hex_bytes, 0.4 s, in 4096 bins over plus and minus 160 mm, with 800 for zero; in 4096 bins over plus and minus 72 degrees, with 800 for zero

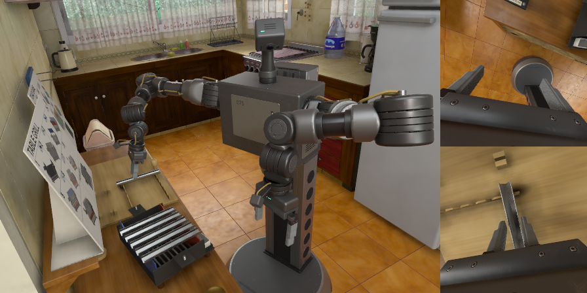R -452 719 1201, -26 96 -13, -45 0 90, 28. L 97 580 640, -7 100 -1, -56 -3 83, 110. Base. Camera 785, -4 45 89, 100 8 0

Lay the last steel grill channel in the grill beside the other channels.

7EA8028D6800800800BE9800800800800800800000800800800
